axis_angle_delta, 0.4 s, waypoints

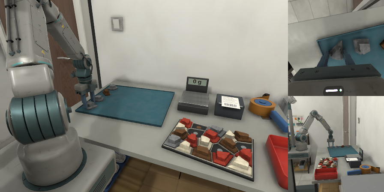R 463 202 33, 0 -1 -100, 100 -9 0, 47. Base. Camera -179 -363 455, 84 33 -43, 36 -93 -1

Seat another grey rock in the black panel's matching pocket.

position: 0.0 0.0 -0.2; rotation: 0.12 -0.21 -0.97 0.5
base: 0.0 0.0 0.0
